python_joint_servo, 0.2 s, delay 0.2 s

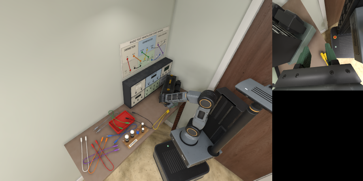R joints 55 -4 133 -41 74 -37, 109 -277 104, -65 -17 -74, -9 99 -15, 42. Torso joints 365. Base. Camera 688 397 1039, -23 -69 -68, -95 31 1
arm.servo_j([0.961, -0.072, 2.314, -0.716, 1.295, -0.646])
arm.gripper.move(0.042)
torso.move(0.365)
base.move(0.000, 0.000, 0.000)

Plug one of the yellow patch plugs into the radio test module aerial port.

arm.servo_j([0.751, 0.110, 2.415, -0.886, 1.229, -0.577])
